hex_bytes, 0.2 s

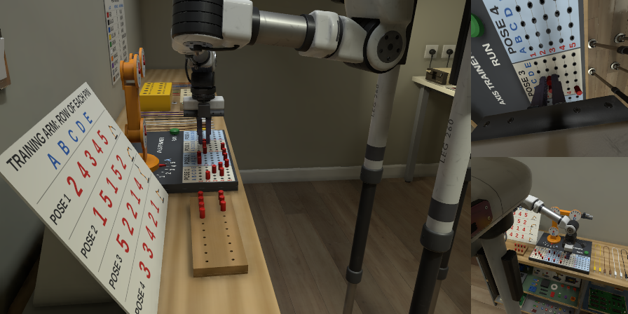R -85 384 1088, 0 100 1, 99 0 11, 10. Camera 430, 0 37 93, 100 -1 0

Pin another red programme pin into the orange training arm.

8038017FB800800800C8E
